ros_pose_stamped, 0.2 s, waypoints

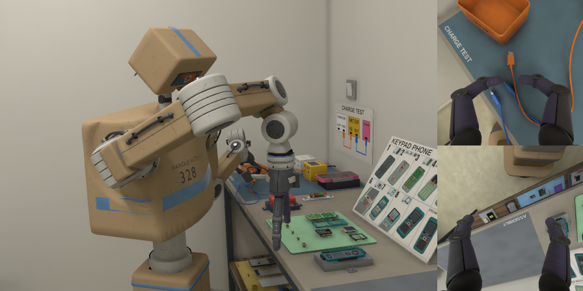R 368 -178 187, 0 0 -100, 0 100 0, 126, tips 0 -74 146, 0 74 147. L 72 723 48, 7 55 -83, 99 -12 0, 26, tips 0 22 130, 0 -21 131. Base. Camera 525 -1085 581, -30 93 -21, 95 30 -5
right_pose: {position: {x: 0.3685, y: -0.1775, z: 0.1869}, orientation: {x: 0.000, y: -1.000, z: 0.001, w: 0.001}}
right_gripper: {position: 0.1261}
right_thumb: {thumb_x: 0.0000, thumb_y: -0.0744, thumb_z: 0.1461}
right_index: {index_x: 0.0000, index_y: 0.0737, index_z: 0.1467}
left_pose: {position: {x: 0.0725, y: 0.7232, z: 0.0481}, orientation: {x: -0.718, y: -0.633, z: -0.217, w: 0.191}}
left_gripper: {position: 0.0261}
left_thumb: {thumb_x: 0.0000, thumb_y: 0.0217, thumb_z: 0.1302}
left_index: {index_x: 0.0000, index_y: -0.0210, index_z: 0.1308}
base: {forward: 0.0000, left: 0.0000, turn_left: 0.000}

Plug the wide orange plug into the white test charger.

right_pose: {position: {x: 0.3683, y: -0.1775, z: 0.1870}, orientation: {x: 0.000, y: -1.000, z: 0.000, w: 0.000}}
right_index: {index_x: 0.0000, index_y: 0.0736, index_z: 0.1468}
left_pose: {position: {x: 0.0725, y: 0.7232, z: 0.0441}, orientation: {x: -0.720, y: -0.629, z: -0.220, w: 0.193}}
left_gripper: {position: 0.0267}
left_thumb: {thumb_x: 0.0000, thumb_y: 0.0215, thumb_z: 0.1302}
left_index: {index_x: 0.0000, index_y: -0.0209, index_z: 0.1308}
base: {forward: 0.0004, left: -0.0005, turn_left: -0.001}
